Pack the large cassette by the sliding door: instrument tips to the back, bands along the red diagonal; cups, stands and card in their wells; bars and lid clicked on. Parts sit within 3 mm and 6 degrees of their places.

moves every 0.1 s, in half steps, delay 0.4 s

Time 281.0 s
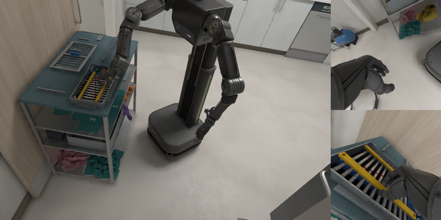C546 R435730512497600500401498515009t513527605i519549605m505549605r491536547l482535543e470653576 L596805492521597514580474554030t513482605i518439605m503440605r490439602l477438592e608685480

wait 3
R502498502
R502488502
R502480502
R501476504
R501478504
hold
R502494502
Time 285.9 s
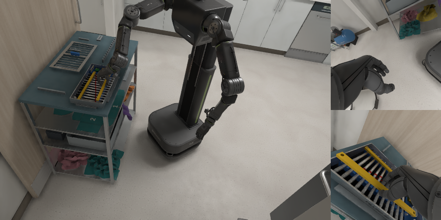C546 R435727512501600500401501512009t512528605i519550605m506550605r491536547l482535543e468651578 L596805492521597514580474554030t513482605i518439605m503440605r490439602l477438592e608685480

R502516502
R499514504
hold
hold
hold
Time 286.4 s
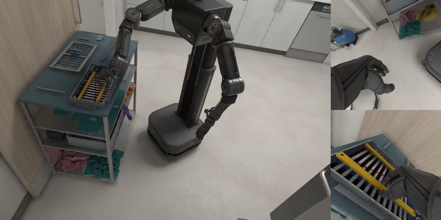C546 R435731512502600501401501516010t513528605i520550605m506550605r491536547l482535543e470654576 L596805492521597514580474554030t513482605i518439605m503440605r490439602l477438592e608685480

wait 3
Rt501507498i499497499m500497499
Rt499500500i500499500m500499500
Rt500499500i500501500m500501500
Rt500498500i500502500m500502500
Rt500498500i500503500m500503500
Rt500498500i500503500m500503500
Rt500497500i500503500m500504500
Ri500501500
hold
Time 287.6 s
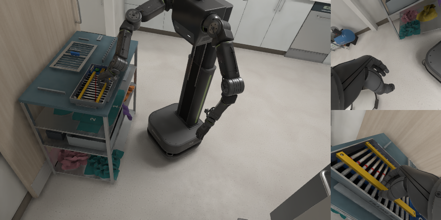C546 R435732512502600501401501516013t513525605i520551605m505552606r491536547l482535543e471656576 L596805492521597514580474554030t513482605i518439605m503440605r490439602l477438592e608685480

hold
R502492502500500502500t500505499i500498500m500497500r501497508l501497507
R504478501499498504500t500510498m500497499
R504472501497496504500t500506499i500498500m500498500r500498507
Rt500504500i500495500m500495500
Rt500498500i500495500
